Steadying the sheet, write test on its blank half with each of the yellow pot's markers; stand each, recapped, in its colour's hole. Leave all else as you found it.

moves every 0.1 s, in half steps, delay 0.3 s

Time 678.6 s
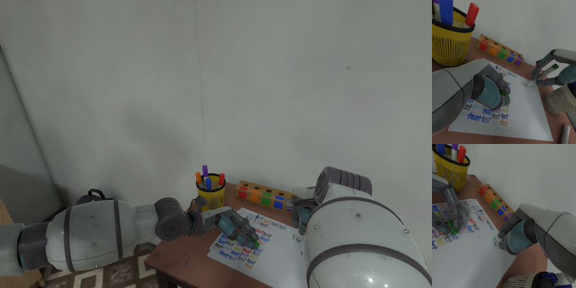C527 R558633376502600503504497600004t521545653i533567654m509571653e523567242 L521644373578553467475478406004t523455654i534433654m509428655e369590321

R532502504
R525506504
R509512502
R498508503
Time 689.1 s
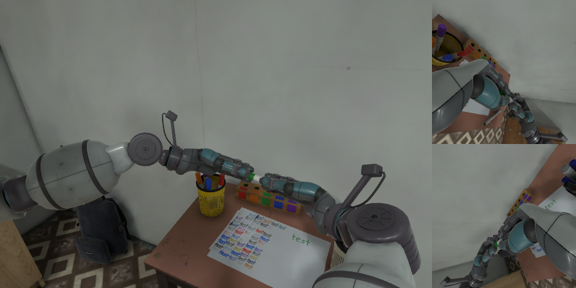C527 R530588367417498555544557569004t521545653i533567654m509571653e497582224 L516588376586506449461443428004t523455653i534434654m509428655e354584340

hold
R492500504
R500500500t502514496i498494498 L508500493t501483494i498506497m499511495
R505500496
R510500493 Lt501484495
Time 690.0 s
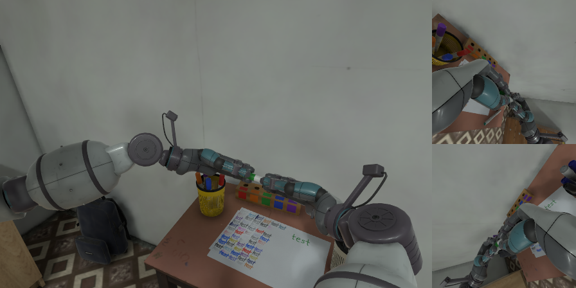C527 R530587366417498555544557569003t521545653i533568654m508571653e498582223 L516588376585506448461443428003t523454653i533433654m508428655e354584340

Ri499494498
R504500498t501509497i499495498m500494497 Lt500485495
R500500500t500503499i500499499m500498499
R495500504t500499500i500501500m500501500
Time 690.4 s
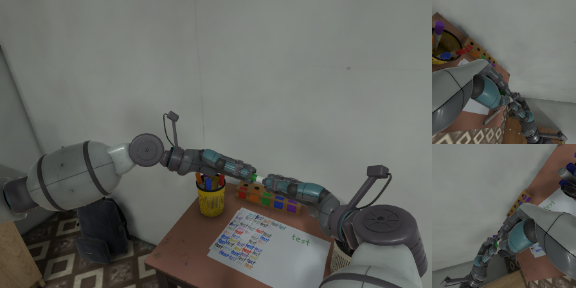C527 R531588366417498555544557569004t521545653i533567654m508571654e498582223 L517588375585506448460443428004t523454653i534433654m509428656e355585340

R495500504
Rt500499500i499501500m500501500 Lt499490497i499504499m500508497
Rt500499500i499501500m500501500
R504500498t500497500i500504500m500503500 L500500500
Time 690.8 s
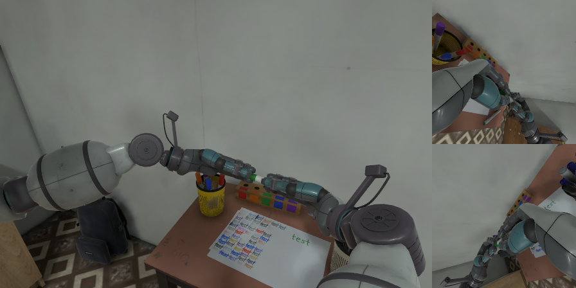C527 R531588366417498555544557569006t521544653i534568654m508572654e498582223 L516588375586506449461443428004t523454653i534433654m509428655e354585340

R516500489t500493500i500509500m500508500 L496500502t500490497
R535500477t501489499i500514500m500512500 L491500506
R558500464t501489500i500513501m500512501 L484500511
R574500453t500491500i500511501m501510501 L478500516
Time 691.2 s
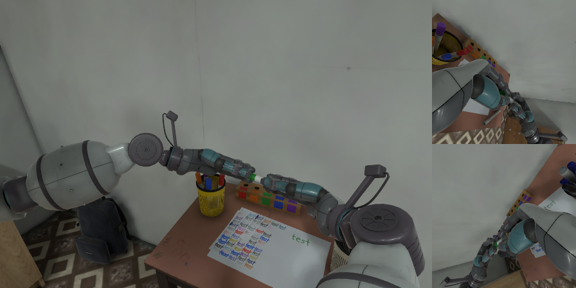C527 R531588366417498555544557569011t521541653i533571654m508574654e498582223 L516587376585506448460443428004t523455654i534434654m509427656e354585340

R581500446m501505500 L474500521502502501500e473486522
R577502448498498499500m500501500 L476498522505502504500e476484525
R564502459t500499500 L484494528511500508500e489486527
R546504470498498499500 L494492531517502513500e503488530
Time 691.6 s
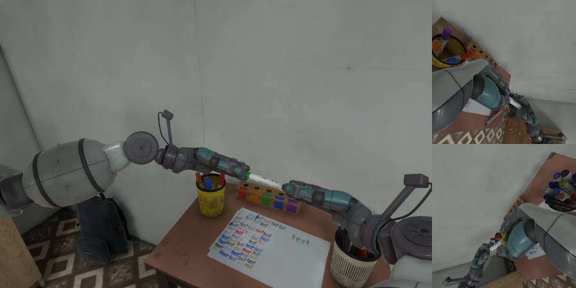C527 R544587357417498555545557569038t521529653i533586655m509588655e503580221 L512587378585506448461443428004t523455654i534434654m509427656e351584341

R523504483498498499500 L503490532524502518500e515488534
R509498494 L508486536529502522500t500489496m499509496e521488539
R500500500 L507488533529502522500t500487496i498505498
L509490532529504522500t500489497i499504498
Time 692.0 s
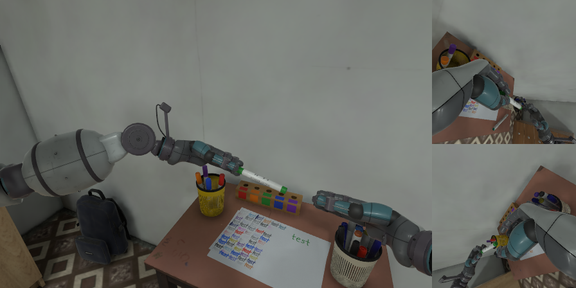C527 R556588349416499554544558569040t521528653i533588655m509588654e510576219 L509587384584518448464448423004t523455654i534434654m509427656e348581347

L513488530530504520500t500488496
L515490527530502520500t500486496i499505498m500509496
L516494522530502523500t500487496i499504498
L517492521530502523500t500489497m500508497
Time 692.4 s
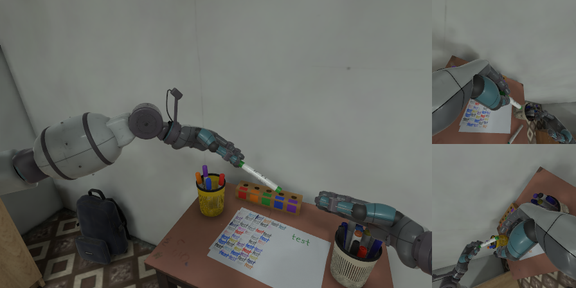C527 R557588349416500554544557569040t521528653i533588655m509588654e510575219 L511585391578541453469460414004t523455654i534434654m509428655e353578355

L517494521530502520500t500487496m499509496
L519498517529502522500t500489497i499503499m499508497
L521500516529502522500
L523500513530502520500m500508496e541484526
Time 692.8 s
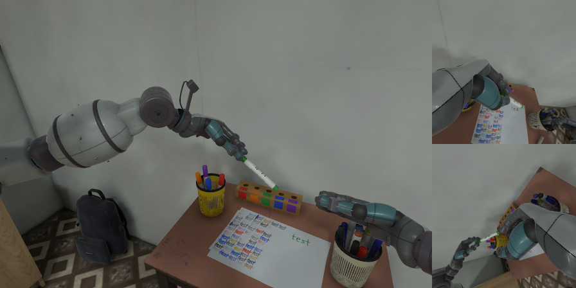C527 R557588349416500554544557569040t521528653i533588655m509588654e510575219 L514585397569562463473475407004t523455654i534434654m509428656e360575362

L523506510530502520500t500490497e540484523
L524506511529502522500
L526508509529502522500m500508497
L525512507529502522500t500488496i498504498
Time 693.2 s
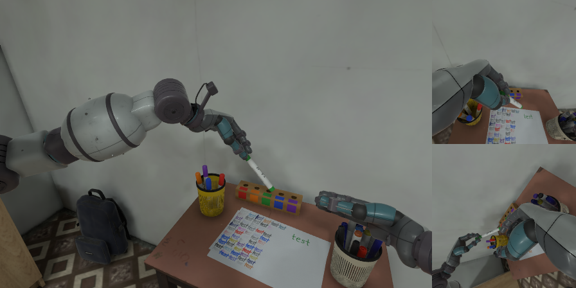C527 R557588349416500554544558569040t521528653i533588655m509588654e511575219 L518586400558579477474491404004t523455654i534433654m509428655e368572367

L526516505530502520500t500487495i498505498m499509496
L526518505530502520500t500490497i499504499m499508496
L526522505529502522500t500489497e545486507
L528524503529502522500e548486506
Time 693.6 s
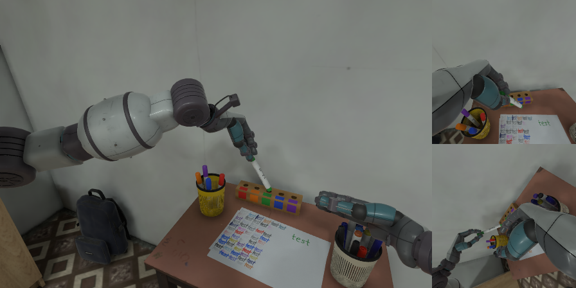C527 R557588349416500554544558569040t521528653i533588655m509588654e510575219 L522589403544590494472507404004t523455654i533433654m509428656e378569370

L532526507530502520500t500489497e550488503
L537534508529502522500t500488496
L543534513530504520500t500489497
L546534515527502518500t500487496m500508496
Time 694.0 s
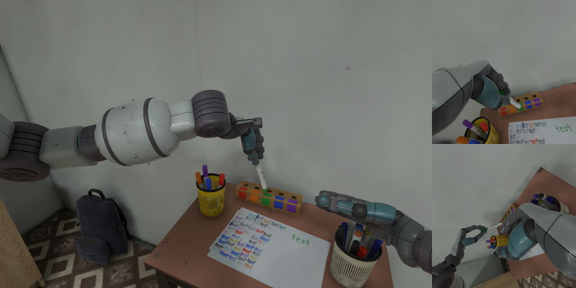C527 R557588349416500554544557569040t521528653i533588655m509588654e510575219 L527594405529595513468523408004t523455654i534434654m508428655e388567371

L536532512519502515500t500486496i498505498m500509496
L524520508513502510500t500485495m500510496
L509510504
L502504501503500500500t500488496m500509496
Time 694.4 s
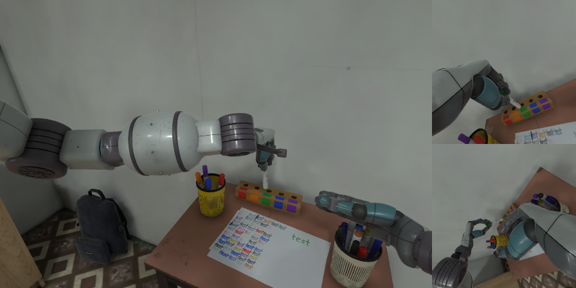C527 R557588349416500554544558569040t521528653i533588655m509588654e511575219 L536601409515594531462535414004t523455654i534434654m509428655e400565370

Lt500490497i499504499m500508497
L500500500
hold
Li499504498
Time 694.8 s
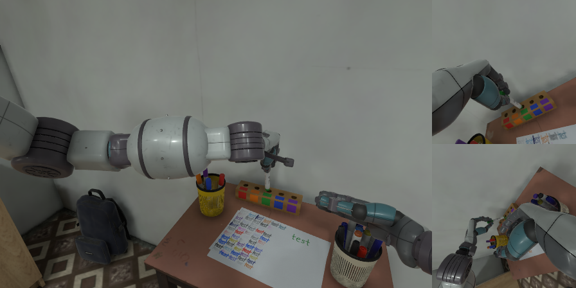C527 R557588349416500554544557569040t521528653i533588655m509588654e511575219 L538603410513593536461538416004t523455654i533434654m509428655e404564369

hold
L504502505498500499500
L507504513496500499500
L509504514
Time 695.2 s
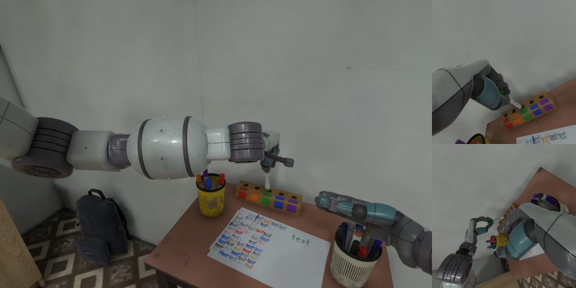C527 R557588349416500554544557569040t521528653i533588655m509588654e510575219 L538603410513593536461538416004t523455654i533434654m509427656e404564369

L509504514497502500500
L506508509497502500500e505492506
L502512504e502496504
L498514499
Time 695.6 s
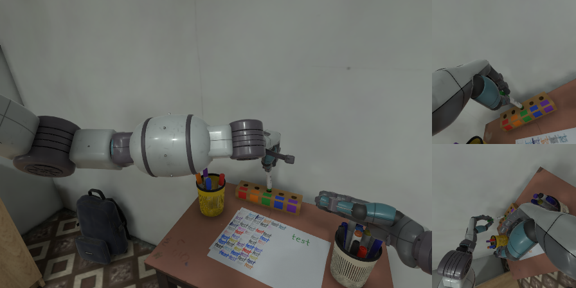C527 R557588349416500554544557569040t521528653i533588655m509588654e510575219 L539604412513593534461536415004t523455654i533434654m509427656e405563370

L496512495
L500500500497500500500
L504498505492500504500
L510502520485500506500
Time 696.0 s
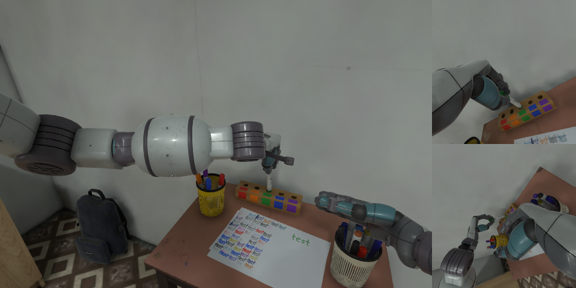C527 R557588349416500554544558569040t521528653i533588655m509588654e510575219 L540607413513594532460535415004t523455654i533434654m509427656e406563370

L514504528480500510500
L510502523484500508500t500489497m499509496
Lt500487496
Lt500489497
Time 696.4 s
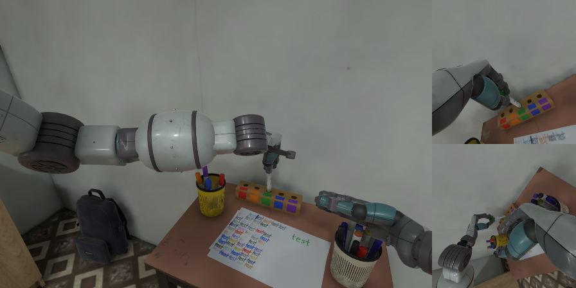C527 R557588349416500554544557569040t521528653i533588655m509588654e510575219 L541607415510596525459527413004t523455654i533434654m509427656e408561371

Li499503499m500508497
hold
L502500501
hold
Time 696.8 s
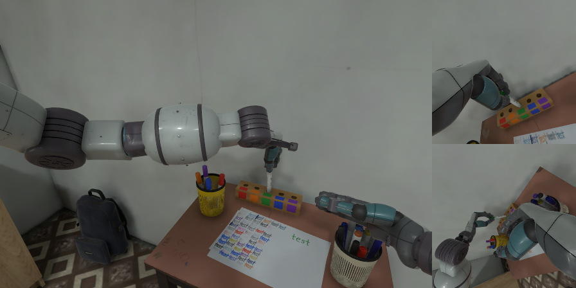C527 R557588349416500554544558569040t521528653i533588655m509588654e510575219 L541607417507598520459521412004t523455654i533434654m509428655e411559372

L504502508496500502500
L510506523485500506500
L514512531480500510500
L515520527481500508500m499509496
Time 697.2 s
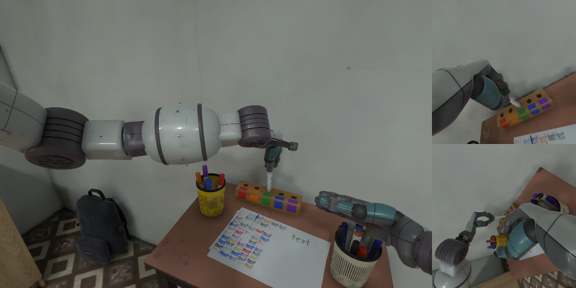C527 R557588349416500554544557569040t521528653i533588655m509588654e510575219 L542607417507598520459521412004t523455654i533433654m509428656e411559372

L509528517485500506500t500487496i499504499
L506526512492500504500t500486495i499505498m499510495
L504518505t500485495e509492502
Lt500488496i499504498
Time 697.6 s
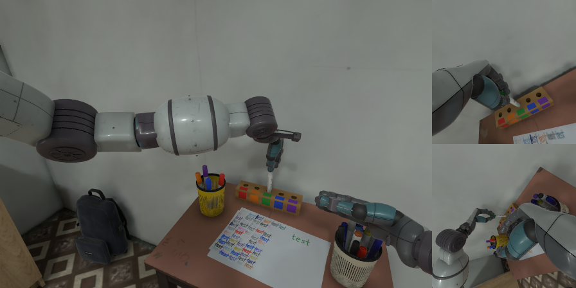C527 R557588349416500554544558569040t521528653i533588655m509588654e510575219 L544611422501600507458507410004t523455654i533433654m509428656e417555373

L499504502500500500500t499490497i499503499m500508497
hold
Lt500488496
Lt500494498i499502499m500505498
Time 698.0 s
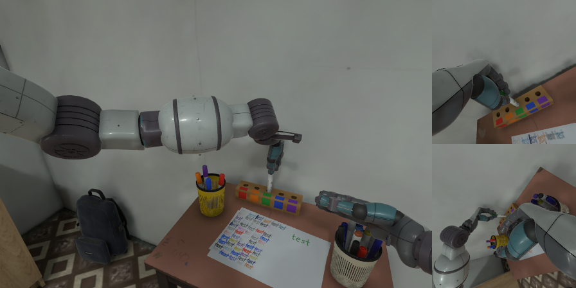C527 R557588349416500554544557569040t521528653i533588655m509588654e510575219 L545614423500600505458505409004t523455653i534434654m509428655e420553373

Lt500499500i500501500m500501500
Lt500501500i500499500m499500500
Lm500499500
Lt500501500i500498500
Li500498500m500499500
Lt500504500i500495500m500495500
Lt499508499i501488500m500492499
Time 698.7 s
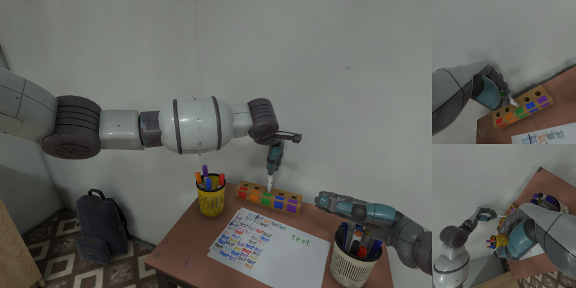C527 R557588349416500554544558569040t521528653i533588655m509588654e510575219 L545614423500600505458504409007t523457654i534433654m509427656e420553373

Lt499510499i500485500m500489498
Li500489500m500494499
Lt499503500m500498500
hold
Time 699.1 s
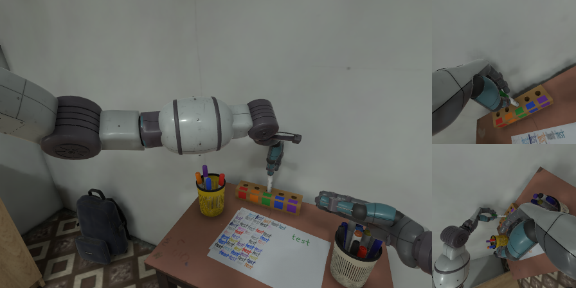C527 R557588349416500554544557569040t521528653i533588655m509588654e510575219 L545614423500600505458504409016t523461654i534427654m509422655e420553373

hold
Li500500501
L499500502
hold
L500498503
L502496501
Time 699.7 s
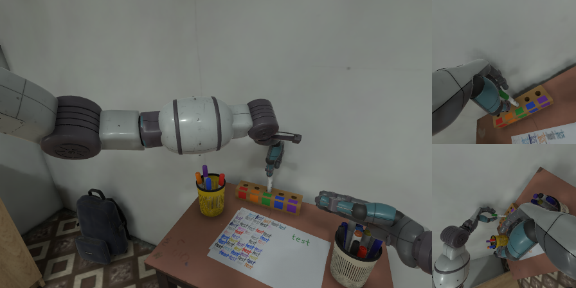C527 R557588349416500554544557569040t521528653i533588655m509588654e510575219 L545614423500600505458504409030t521467653i534416654m509417654e420553373

L500486500
L500472500
L496458499
L485448493
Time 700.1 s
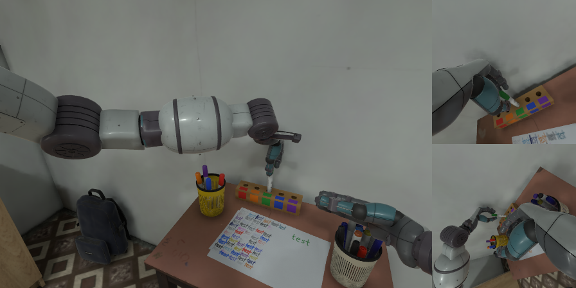C527 R557588349416500554544557569040t521528653i533588655m509588654e510575219 L545614424500600505458504409030t521467653i534416655m509417654e420553373

L468446486499502504500
L446452479500502507500
L428460473500502507500e437512523
L417470467500502507500e430514522
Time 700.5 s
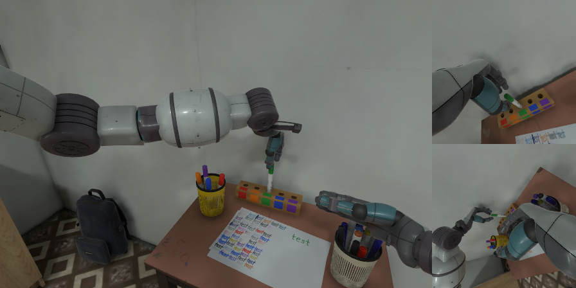C527 R557588349416500554544557569040t521528653i533588655m509588654e510575219 L543605423500600505458505410030t521467653i534416655m509417654e418553375

L413472466500502510500e431514518
L412476463499502512500e433512515
L414484464499502512500e436510511
L418496465499502512500e437512507
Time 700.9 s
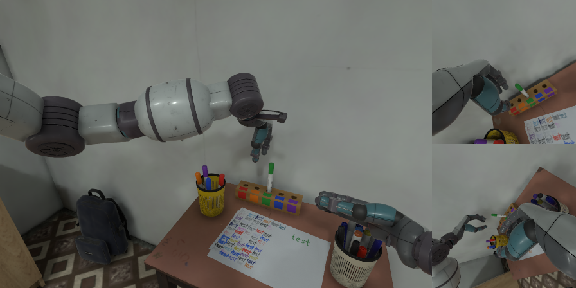C527 R557588349416500554544557569040t521528653i533588655m509588654e510575219 L529596417497600506456504410030t521467653i534416655m509417654e405555379

L429508471498502509500e445512503
L449512478500502507500
L468508489
hold
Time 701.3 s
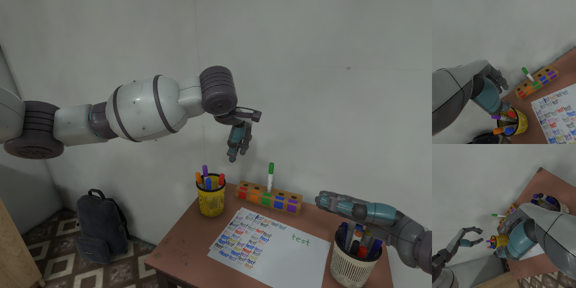C527 R557588349416500554544557569040t521528653i533588655m509588654e510575219 L511592410490599507454501411030t521467653i534416655m509417654e390558381

L498506499498500503500
L501502498
hold
L499506502
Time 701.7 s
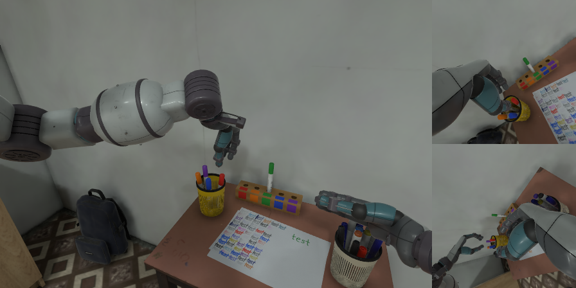C527 R557588349416500554544557569040t521528653i533588655m509588654e511575219 L503594407488599507453500412030t521467653i534416655m509417654e384560381

L499522504
L498540506
L498556509500498500500
L498558509
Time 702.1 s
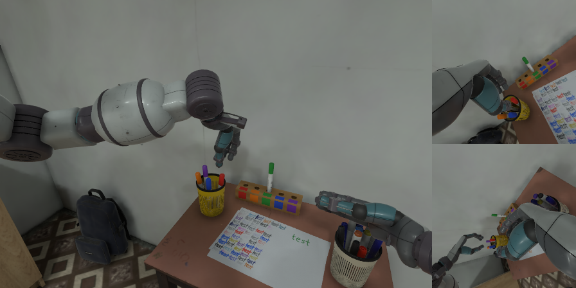C527 R557588349416500554544557569040t521528653i533588655m509588654e511575219 L503594407487599506453499412030t521467653i534416655m509417654e384560381

L498550506e493506492
L496542502
L495536504
L494534501
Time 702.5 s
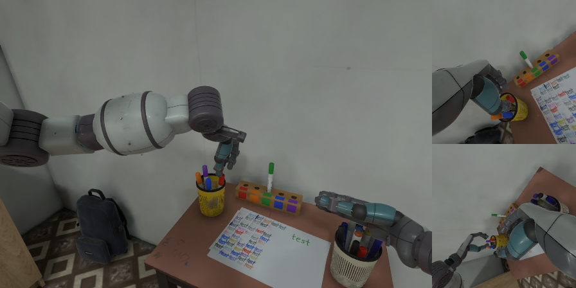C527 R557588349416500554544558569040t521528653i533588655m509588654e510575219 L503605408486599506454499411030t521467653i534416655m509417654e383562379

L496522502
L499514502
hold
hold
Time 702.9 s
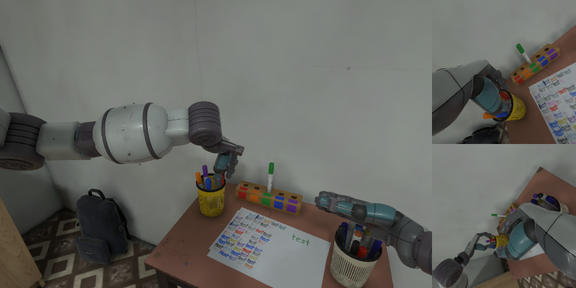C527 R557588349416500554544558569040t521528653i533588655m509588654e510575219 L502613409486599506454499411030t521467653i534416655m509417654e382563377

hold
Lt500497500i500504500m500503500
Lt500495500i500506500m500505500
Li500506500m500505500
Lt500496500i500506500m500505500
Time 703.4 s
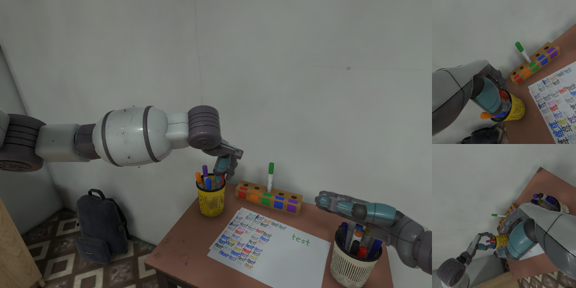C527 R557588349416500554544557569040t521528653i533588655m509588654e510575219 L502615409487599506454499411030t521467653i534416655m509417654e381564377

Lt500496500i500506500m500505500
Li500507500m500505500
Lt500496500i500507499m500505500
Lt500496500i500507499m500505500
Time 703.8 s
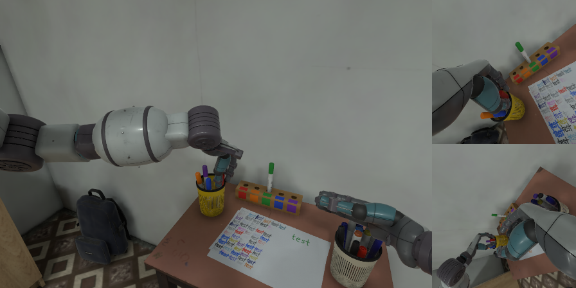C527 R557588349416500554544557569040t521528653i533588655m509588654e510575219 L502615409487599506454499411019t521462653i534423655m509422655e381564377

Lt500496500i500506500m500505500
Lt500498499i499500500m500501499
Lt500493498i499501499m500503498
Lt501487496i499503498m500505497
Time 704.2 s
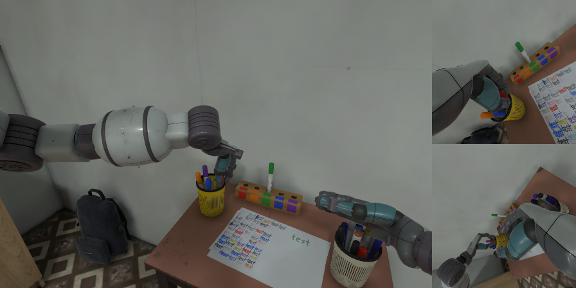C527 R557588349416500554544557569040t521528653i533588655m509588654e510575219 L502615409487599506454499411009t522459653i534431654m509427655e381564377

L500498500t501491497i499503498
L500494500t501491498i499504499
L500482500t500492498m499506498
L500466500
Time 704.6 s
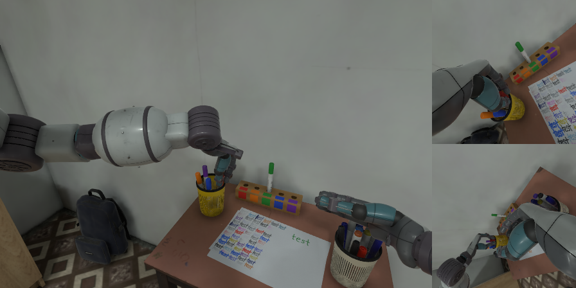C527 R557588349416500554544557569040t521528653i533588655m509588654e510575219 L502615409487599506454499411007t522457653i533432654m509428655e381564377

L503444500
L507422498e513478523
L508406496t500490497i499504498m500506497e519474527
L508400496497500500500t500489497i499505498m500507497e522474524
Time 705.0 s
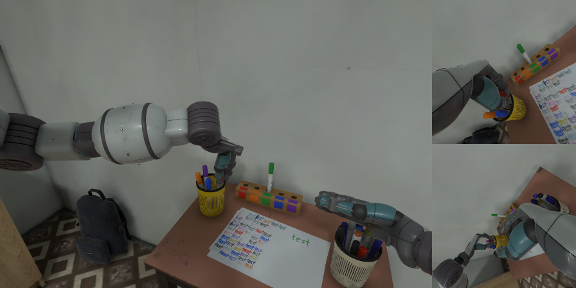C527 R557588349416500554544557569040t521528653i533588655m509588654e510575219 L502611409487599506454499411006t522457653i533433655m509428655e381563377

L506402495494498498500t501488496e520478520
L506404499489496492500t501487496i499505498e512482517
L502418501482494484500m499508497e503490510
L497438500477492480500
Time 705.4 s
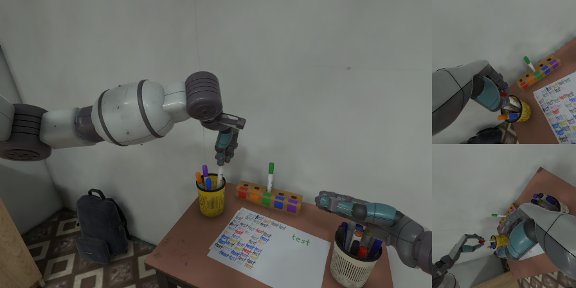C527 R557588349416500554544558569040t521528653i533588655m509588654e510575219 L503593408487599505454499411006t522457653i533433654m509428655e384559382

L496456499475490476500
L496476495475490476500t500492498i500503499m500506497
L498490493475490476500t500491497
L499494492474490475500t500492498
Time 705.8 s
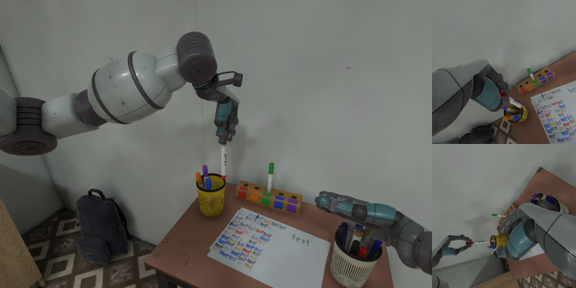C527 R557588349416500554544557569040t521528653i533588655m509588654e510575219 L504575408498600494458494410005t522456653i533433654m509428655e385556384

L499498492474490475500
L500502490474492475500
L500508487475492476500t500491497
L499510484477490475500e471530463
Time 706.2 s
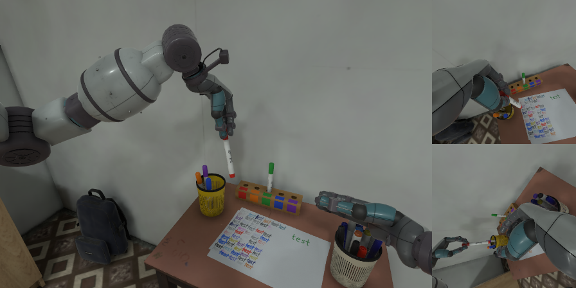C527 R557588349416500554544557569040t521528653i533588655m509588654e510575219 L505571405517596476462484409005t522457653i534434654m509428655e380562379

L501512483475490473500i499502499
L499512482474490475500
L500516480474490475500t500490497i499503499
L504518478477490475500t499492498i499503499
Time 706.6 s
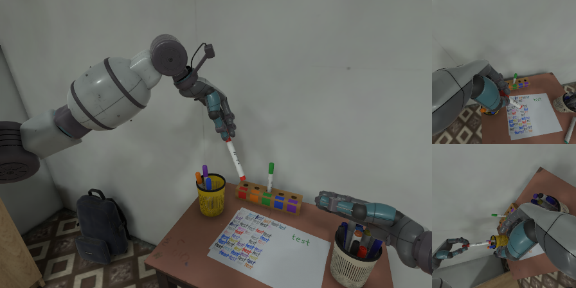C527 R557588349416500554544557569040t521528653i533588655m509588654e510575219 L505572402536585461465474410005t522457653i534434654m509428655e375568372

L505520476477490475500t500491497
L508522473474490475500t499492498
L507526470474490475500
L509526469475490473500t500490497m500507497
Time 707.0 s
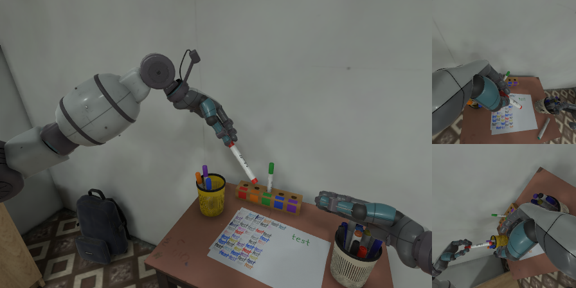C527 R557588349416500554544557569040t521528653i533588655m509588654e510575219 L507574398554568450465464413005t522457653i534433654m509428655e370575361

L510526467475490473500t500491497m500506497
L512528464474490475500t500489497m499507497
L516530459475490476500t500488497i499504499e490524434
L519530459477490475500t500490497i499503499e480516450
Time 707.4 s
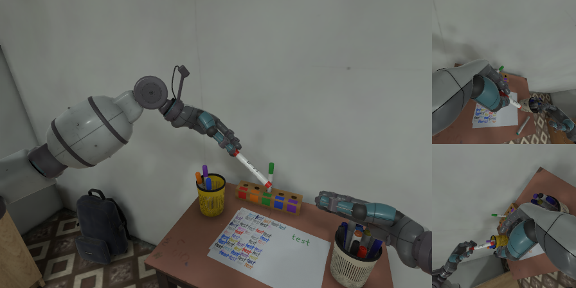C527 R557588349416500554544557569040t521528653i533588655m509588654e510575219 L509578391568547444464455418005t521457653i534434654m509428655e367582347

L519532459477490475500t500489496i499504498m500508496e478512456
L519528459475492476500t500488496e484510455
L516528462479492479500e485508463
L511518473484494485500t500490497i499503499m500507497e485504481
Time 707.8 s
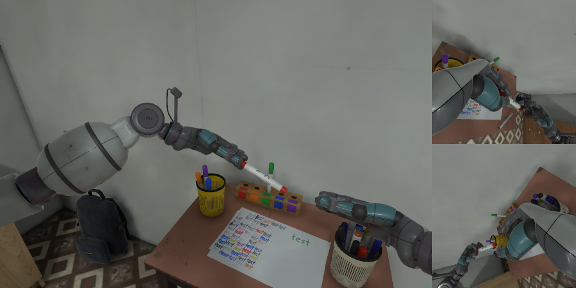C527 R557588349416500554544558569040t521528653i533588655m509588654e510575219 L513583383579523443460448425005t522456653i534433654m508428655e365587334

L504512485490496493500t499492498i499502500e486502495
L502504494496498495500e493500500
L501502498
Li500502499m499506497
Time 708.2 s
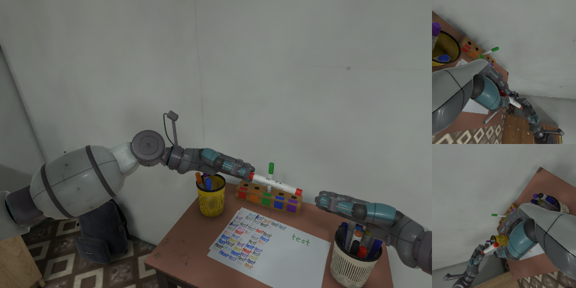C527 R557588349416500554544558569040t521528653i533588655m509588654e510575219 L516588376584503445456443430005t522456653i533434654m509428654e362589327

hold
hold
hold
R480500510502500501500t500502500i501497500m500498500
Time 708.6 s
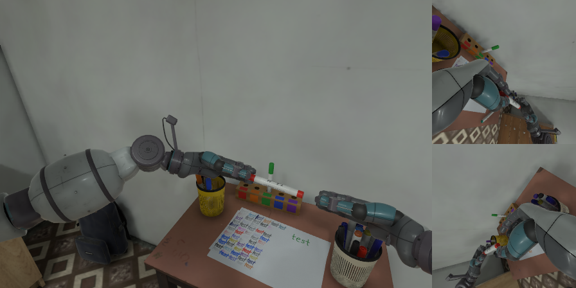C527 R557588349416500554544557569040t521528653i533588655m509588654e510575219 L517588375584500446455443431006t521457653i533434654m509428654e361589327

R459500521t500505500i501494500m500495500
R437500533500500503500t500501500i500498500m500499500
R426498544t501504499i499498499m500498499
R420498549502500501500t500501500i500499500m500499500
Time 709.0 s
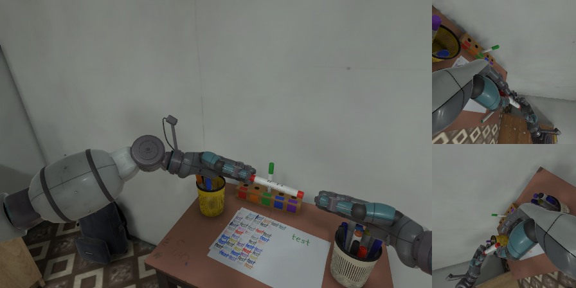C527 R555588350416499554544557569039t521528653i533588655m509588654e510576219 L517588375584500446456443431005t521457653i534434654m508428654e361589327

R425498549m500499500
R440498540t500505499i500497499m500498499e467518517
R457498530t501511497i499493498m500495498
R476500515t500499500i500499500m500501500
